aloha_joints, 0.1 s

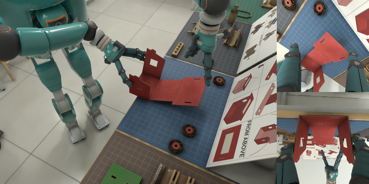R joints 113 21 -96 108 19 -73 11, 490 180 82, 74 44 -50, -54 84 -6, 126, tips 0 -82 141, 12 80 143, -12 83 141. L joints 102 61 -64 58 -91 96 1, 637 331 136, 1 -1 -100, 94 -33 1, 126, tips 0 77 146, 12 -73 149, -12 -72 149. Torso joints 414. Base. Camera 991 -145 662, -54 35 -76, 55 83 -1
[1.778, 1.056, -1.122, 1.016, -1.583, 1.681, 0.022, 1.00, 0.000, 0.077, 0.146, 0.012, -0.073, 0.149, -0.012, -0.072, 0.149, 1.964, 0.362, -1.679, 1.892, 0.338, -1.278, 0.187, 1.00, 0.000, -0.082, 0.141, 0.012, 0.080, 0.143, -0.012, 0.083, 0.141, 0.414, 0.000, 0.000, 0.000]

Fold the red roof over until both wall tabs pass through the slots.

[1.748, 1.043, -1.127, 0.998, -1.592, 1.646, 0.007, 1.00, 0.000, 0.076, 0.146, 0.012, -0.080, 0.146, -0.012, -0.079, 0.146, 1.964, 0.361, -1.680, 1.891, 0.338, -1.277, 0.187, 1.00, 0.000, -0.082, 0.142, 0.012, 0.079, 0.143, -0.012, 0.083, 0.141, 0.414, 0.000, 0.000, 0.000]
